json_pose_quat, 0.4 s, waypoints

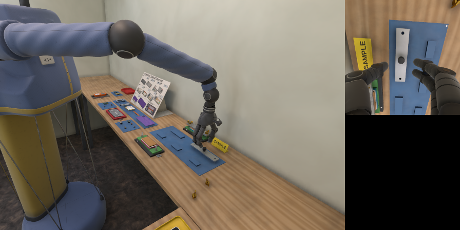R 951 31 882, -1 0 -100, -70 -71 1, 63, tips 0 -48 177, 15 37 178, -15 37 178. Base. Camera 906 -870 1422, -14 90 -41, 98 17 5
{"arm": {"position": [0.951, 0.031, 0.882], "rotation": [0.002, 0.925, -0.380, -0.006], "gripper": 0.063, "thumb": [0.000, -0.048, 0.177], "index": [0.015, 0.037, 0.178], "middle": [-0.015, 0.037, 0.178]}, "base": [0.000, 0.000, 0.000]}

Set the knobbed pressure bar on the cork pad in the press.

{"arm": {"position": [0.956, 0.030, 0.867], "rotation": [0.001, 0.925, -0.381, 0.001], "gripper": 0.042, "thumb": [0.000, -0.036, 0.176], "index": [0.015, 0.031, 0.177], "middle": [-0.015, 0.030, 0.177]}}
